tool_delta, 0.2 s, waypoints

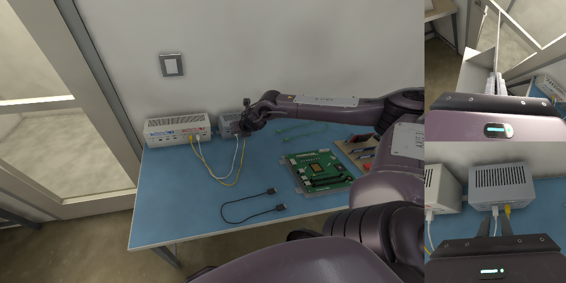R 123 509 559, -11 80 59, 98 0 19, 22. L -677 220 27, -30 63 71, 72 -34 61, 3. Base. Head -25 46. Camera 598, 0 72 69, 100 0 0

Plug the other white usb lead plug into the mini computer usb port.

R491500460500500500511 L500500499500500500497 B500500500
